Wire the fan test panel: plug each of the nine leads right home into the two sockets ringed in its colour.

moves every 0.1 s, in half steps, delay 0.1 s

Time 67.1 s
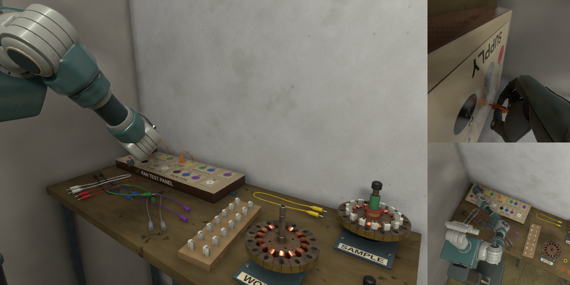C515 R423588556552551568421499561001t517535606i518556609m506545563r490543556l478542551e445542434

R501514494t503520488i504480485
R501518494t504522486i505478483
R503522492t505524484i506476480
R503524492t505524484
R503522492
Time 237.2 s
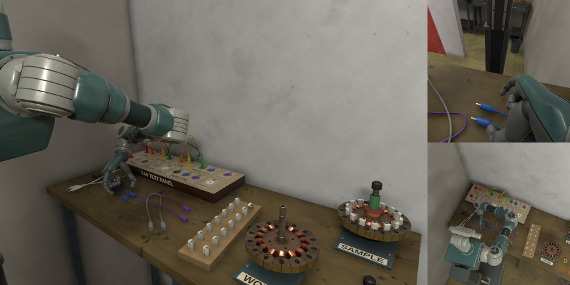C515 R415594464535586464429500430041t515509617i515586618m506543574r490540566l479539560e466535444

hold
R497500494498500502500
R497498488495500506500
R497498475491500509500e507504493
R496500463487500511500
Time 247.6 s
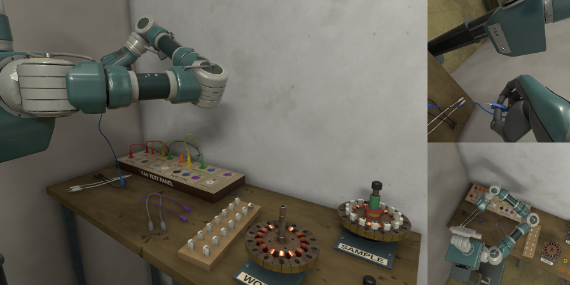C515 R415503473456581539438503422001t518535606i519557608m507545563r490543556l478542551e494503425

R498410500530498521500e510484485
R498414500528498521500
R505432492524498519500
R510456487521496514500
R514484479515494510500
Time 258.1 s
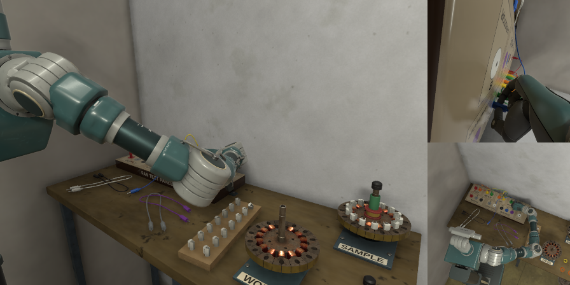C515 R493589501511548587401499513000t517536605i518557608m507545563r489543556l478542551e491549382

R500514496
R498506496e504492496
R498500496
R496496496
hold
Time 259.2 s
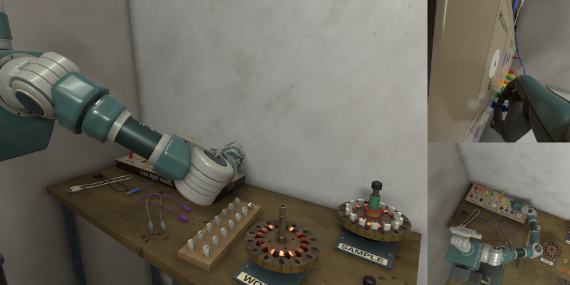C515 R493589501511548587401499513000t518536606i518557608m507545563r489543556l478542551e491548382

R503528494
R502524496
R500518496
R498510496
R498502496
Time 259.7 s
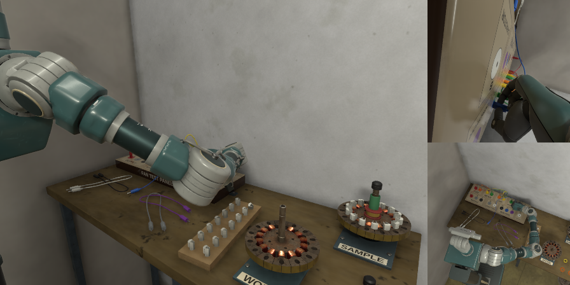C515 R494589501511548587401499513000t517536605i518557608m507545563r489543556l478542551e491548382

R496496496
hold
R496500496
hold
hold
Rt501513493i503487492
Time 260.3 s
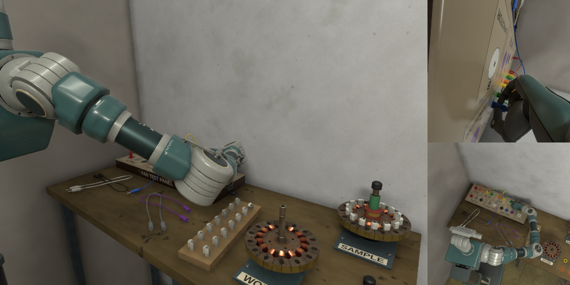C515 R493589501511549587401499513000t518536606i518557608m507545563r489543556l478542551e492548381

Rt500500499i500499500
Rt500499500i500501500
Rt500498500i500501500
Rt500498500i500501500
Rt501497500i500502499
Rt500493500i499508499m500499504r500500502l501498502
R498498500t500495501i499508499m500498507r501497504l500499503
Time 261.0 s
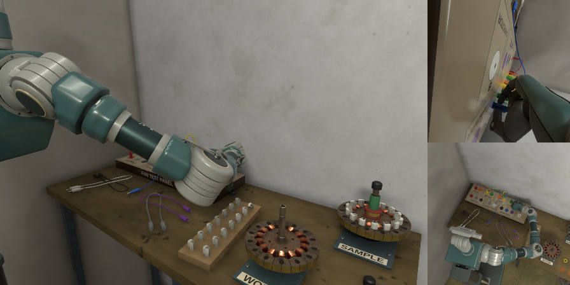C515 R493589501511549586401500513006t518532606i518560608m507545563r489543556l478542551e492548381

Rt499497500i499505499m500498507r501498506l501498506
Ri500501500m500499507r500499503l500499504
Ri500499500r500500502
R496496500m499501503r500500502l500500502
R496494496
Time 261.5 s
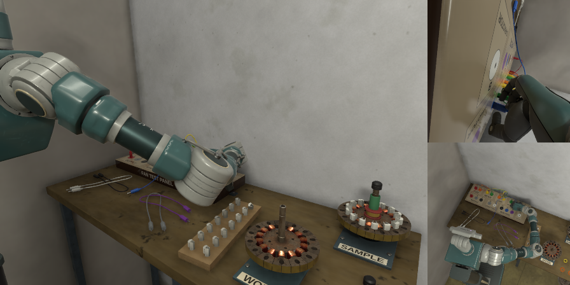C515 R493589501511549587401500513012t517528606i517566608m507543573r490541562l478540557e492548381

R497494492m500500501r500500502
R496490481r500500502l500500501
R494484467498500500500
R494464465494500501500r500500502e520466466
R495436475488500503500l501500501e529448479
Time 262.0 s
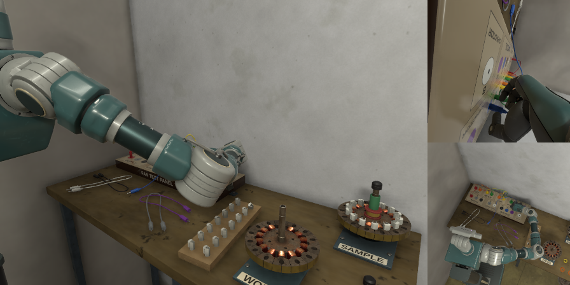C515 R493586496511550586401500513012t517528606i517566608m506543574r490541565l478540559e494543375

R489422487481502504500
R479428490473506507500l501499501
R469450488469510511500
R461474490468514515500
R455494491468516517500
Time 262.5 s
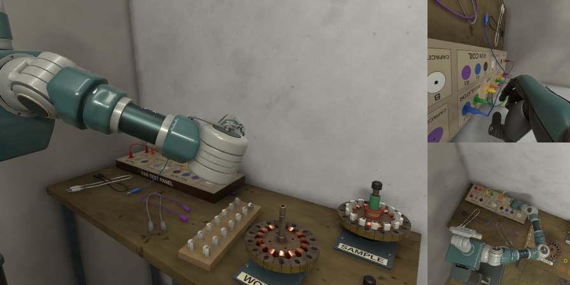C515 R488570492511568573402496519012t517528606i517566608m506543574r490541566l479539560e500531374

R451498490470516517500
R451498490470516517500
R449498488470516519500
R447500488470516519500e504490521
R445500488470514517500
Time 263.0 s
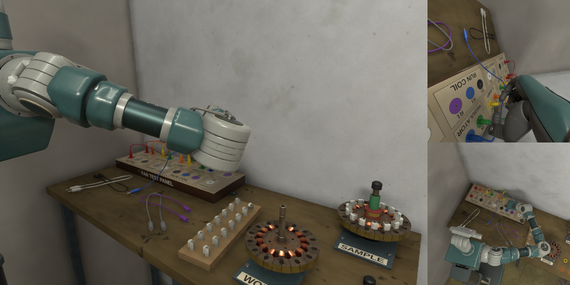C515 R477571489508585552407489534012t517528606i517566608m506543574r490541566l479539560e501528378

R445498490470514517500
R441498487470516519500
R441500487470516517500
R441500487470516517500
R441500487470516517500
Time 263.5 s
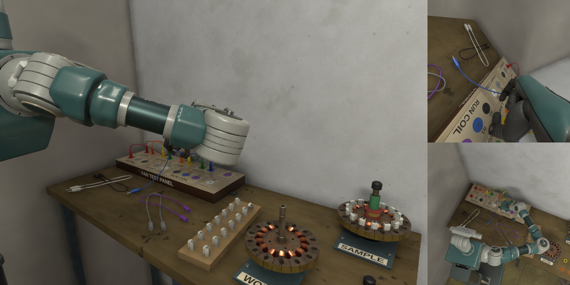C515 R460572484497597523415485551012t517528606i517566608m506543574r490541566l479539560e501528385

R441498487470516517500
R443500488470514519500
R443500488470514519500
R443500488470516517500e497500524
R441500487470516517500
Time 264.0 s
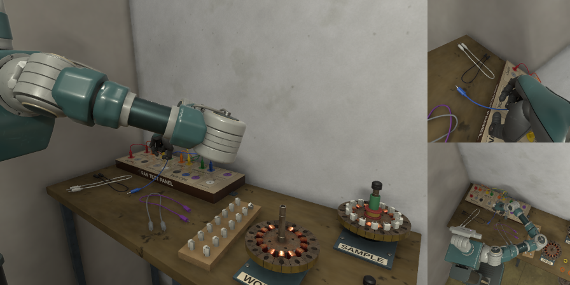C515 R445572480482598496426489566012t517528606i517566608m506543574r490541566l479539560e500529392

R441516487470516517500
R443544488472514517500
R453568489476512515500
R463582492481510512500
R475572493485508508500
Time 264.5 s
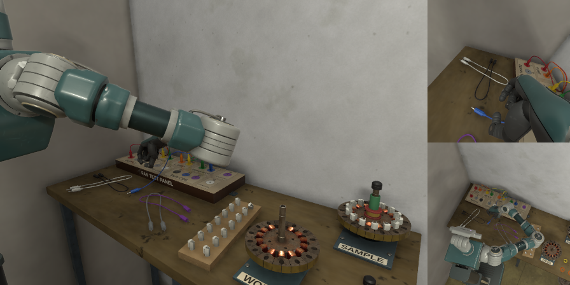C515 R431582477465591476436496577012t517528606i517566608m506543574r490541566l479539560e496537397

R484546496487506507500
R494518497491504505500
hold
R498500500
hold
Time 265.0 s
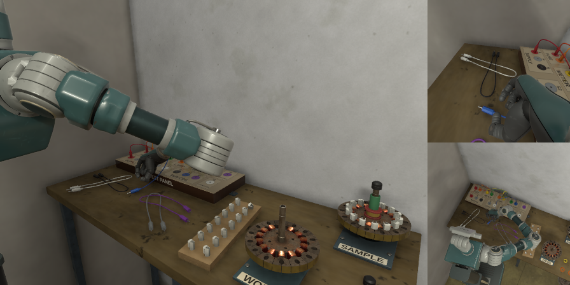C515 R428591476460586469439500580012t517528606i517566608m506543574r490541566l479539560e494540398

hold
hold
R491508495502504498500
R485518490502506496500
R478528483503508494500
R474534481505510494500
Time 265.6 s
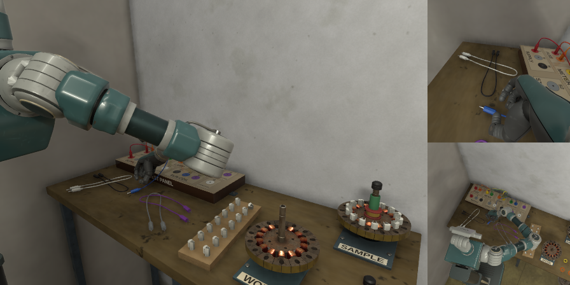C515 R426595475461588472443500582012t517528606i517566608m506543574r490541566l479539560e494541396

R479532486505508494500
R489528493e498504496
R494522497
R496516500
R496512498
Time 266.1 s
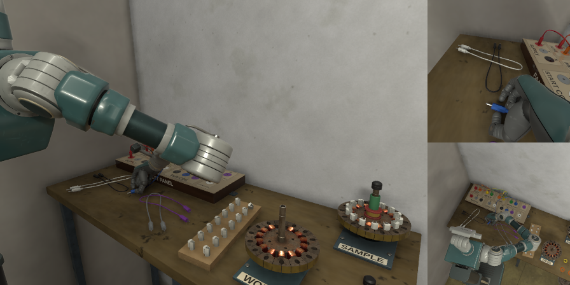C515 R423602473462589475446500584012t517528606i517566608m506543574r490541566l479539560e493543395

R498508500
R498504500
hold
hold
Rt500505500i500495500
R500502500
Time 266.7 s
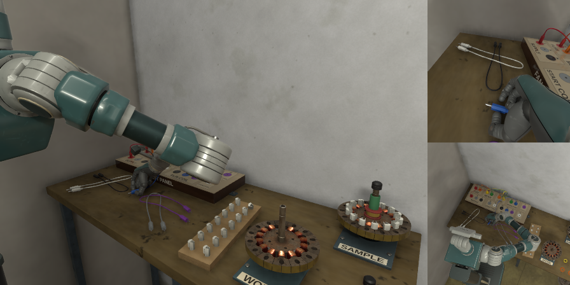C515 R423603473462589475445500584012t517528606i517566607m506543574r490541566l479539560e493544395

hold
Ri501495500
hold
Rt500502500i501495500
Rt500500501i500498500
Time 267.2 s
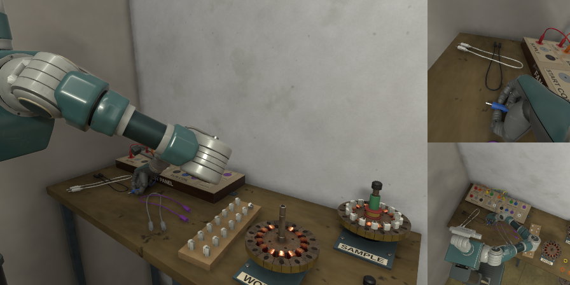C515 R423603473462589475445500584003t518533606i519558608m507543574r490541566l479539560e493544395

Rt500501499i500498499r500500499l500500499
Rt500504498i500496498m500500497r500500497l500500497
hold
R498500498m500500497r500500497l501500497
R498494498m500500497r500500497l501501497
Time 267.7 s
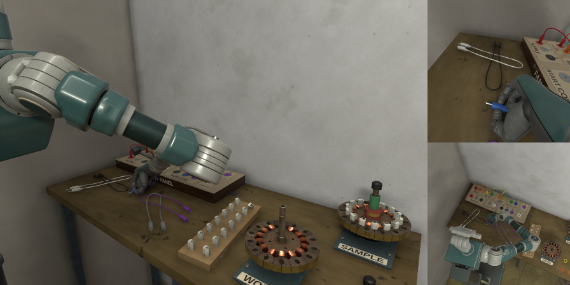C515 R423603473462589475445500584001t518534606i518557607m507543571r490540563l479539557e493544395

R498486500t500502499m500500497
R498480500i501497499m500500497r500500497l500501498
R498480500m500501498r499501498
R496478500t500502499
R498474500i500497499l500500501
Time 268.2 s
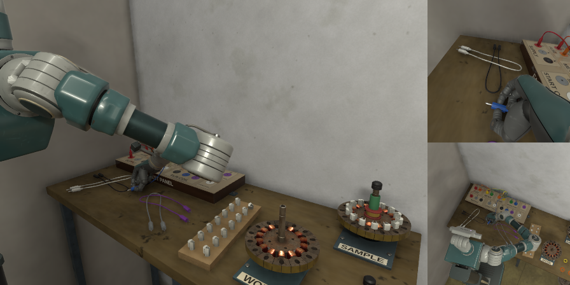C515 R423598473462589475445500584002t518534606i519558608m507544567r490541560l479540554e494542395

R498474500
R498478500
R496486500
hold
hold
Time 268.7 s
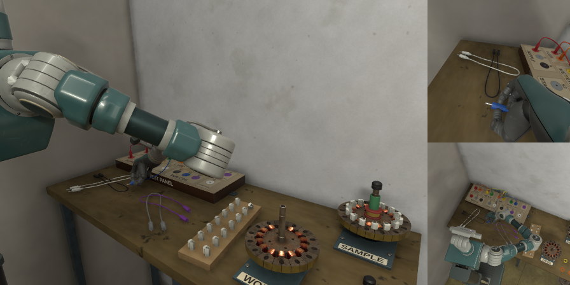C515 R423594473462589475445500584002t518534606i518558608m507544567r490541560l479540555e495540395

hold
R498480500t500504499i501495498
R502458500502500498500t500504498i501494497m500500498r500501498l500501498
R510442503511498491500t500505498m500500497
R517436506518496482500r500501497l500501498
R523434509523494478500m500501498l500501498
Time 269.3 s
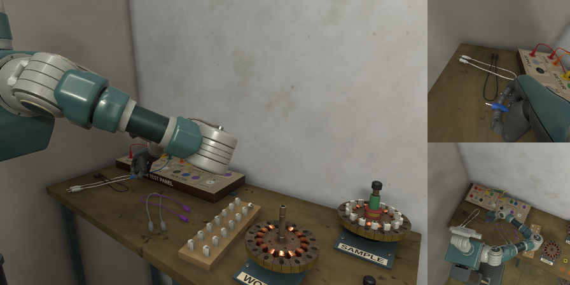C515 R425585474466592480445498583002t518534606i518557608m507544565r490542558l478541553e498535394

R527440511525492475500t501506497i501494497r500501498
R529446511527492473500t501505498i501495498e517462490
R531452512527492473500m500500499
R531460510527492475500
R531468510527492475500
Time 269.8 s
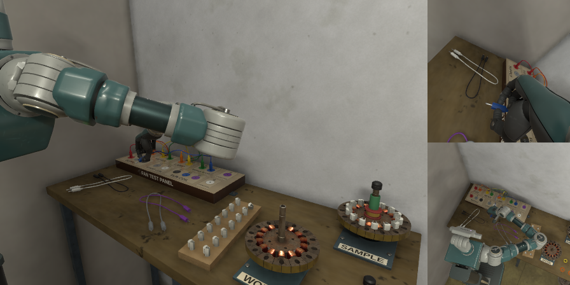C515 R434570477490599501438493578002t518534606i519557608m507545563r490543556l478542551e501526391

R533478512527492473500
R535486512527494471500
R535494512525492473500
R537498512525492473500
R537500512527492473500
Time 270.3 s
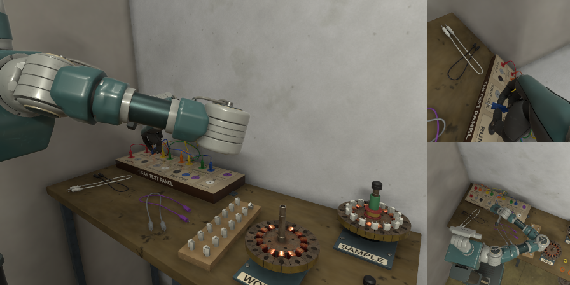C515 R446566482514596525431491571002t518534606i519557608m507545563r490543556l478542551e503524385

R537500512527492473500
R535498512527492473500
R535500512529492475500
R537500512529492475500
R537500512529492475500
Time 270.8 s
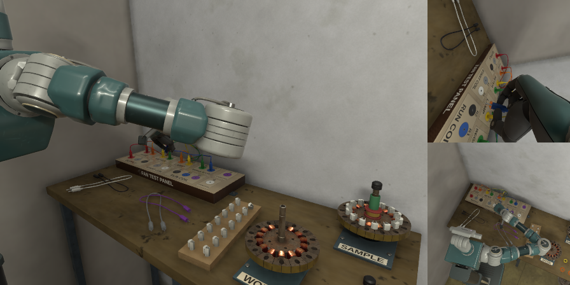C515 R457566486533580550423492564002t518534606i519557608m507545563r490543556l478542551e503524377

R535498512531490475500
R537502512531492477500
R535510512531492479500
R531520512531492479500
R521538506522494484500
